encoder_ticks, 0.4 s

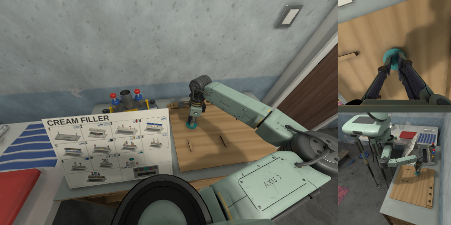R joints 83 96 -88 115 -84 89 -43, 627 -189 821, 0 0 -100, 97 -25 0, 15. Torso joints 612. Base. Head -7 47. Camera 235 -10 1342, 68 -9 -73, -13 -99 0
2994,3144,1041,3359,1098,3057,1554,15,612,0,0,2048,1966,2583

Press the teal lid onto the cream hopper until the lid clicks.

2976,3180,1092,3348,1152,3089,1568,0,612,0,0,2048,1967,2582
